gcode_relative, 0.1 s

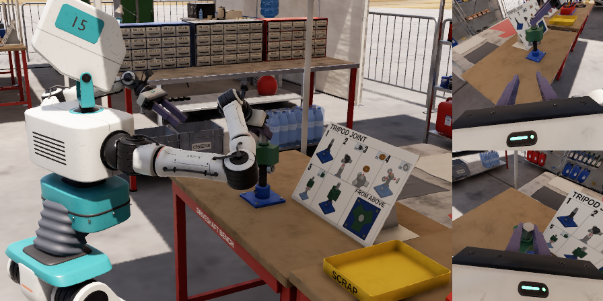R 558 -310 238, 80 9 -59, 11 -99 1, 26. L 523 66 228, 21 -82 -53, -97 -25 -1, 48. Base. Camera -833 -1342 743, 72 62 -31, 66 -76 0

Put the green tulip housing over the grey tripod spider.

T1 G91 G1 X-0.1 Y-0.2 Z-2.2 A0.1 B-0.1 C0.3 S0.6
